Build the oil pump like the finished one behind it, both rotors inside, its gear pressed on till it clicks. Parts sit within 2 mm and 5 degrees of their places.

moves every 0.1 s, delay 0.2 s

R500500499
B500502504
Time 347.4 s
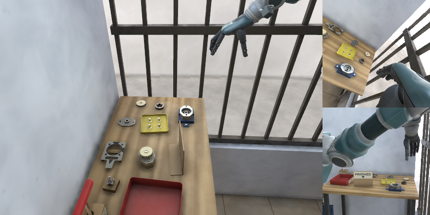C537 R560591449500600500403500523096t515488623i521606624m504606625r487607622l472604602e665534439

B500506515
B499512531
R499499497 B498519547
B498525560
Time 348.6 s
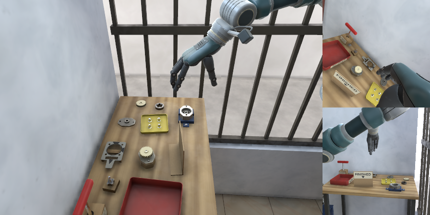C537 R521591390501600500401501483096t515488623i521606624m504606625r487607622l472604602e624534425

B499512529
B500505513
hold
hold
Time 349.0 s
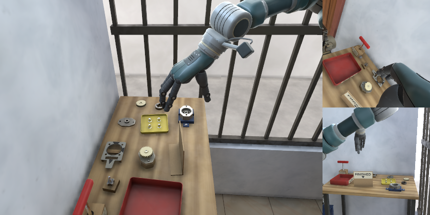C537 R514591372501600500404501472096t515488623i521606624m504606625r487607622l472604602e611534416

hold
hold
hold
hold
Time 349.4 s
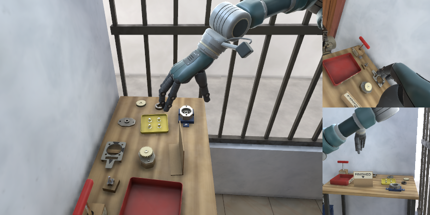C537 R514591372501600500404501472096t515488623i521606624m504606625r487607622l472604602e610534416

hold
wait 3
Re501506501
R501499499e501510500
Re501513500
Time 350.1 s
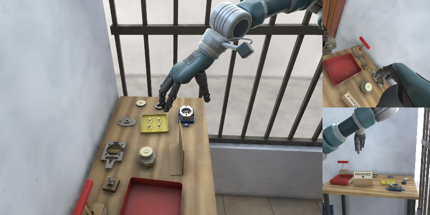C537 R514591372501600500404501472096t515488623i521606624m504606625r487607622l472604602e610534416

R500497499e501514500
Re500517500
R500499498e500519500
Re500520500
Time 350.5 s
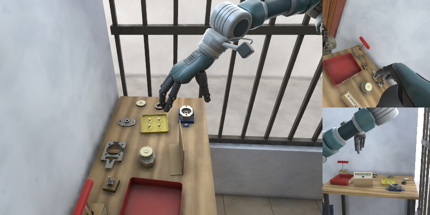C537 R514591372501600500404501472096t515488623i521606624m504606625r487607622l472604602e611538416

Re500520499
R500499499e500521499
Re499521499
Re498520499
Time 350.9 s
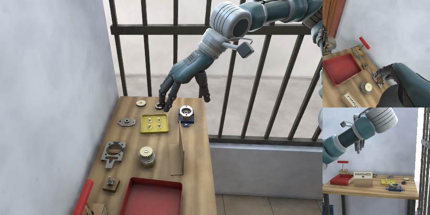C537 R514591372501600500404500472096t515488623i521606624m504606625r487607622l472604602e611545415

Re498519499
Re498518498
Re498518498
Re498518498
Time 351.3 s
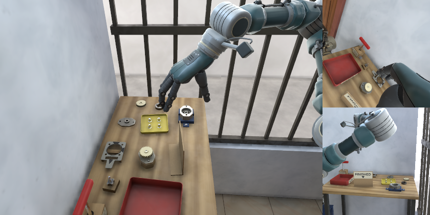C537 R514591372501600500404501472096t515488623i521606624m504606625r487607622l472604602e611553414

Re498517497
R500500499e498517497
Re498515497
Re498512498
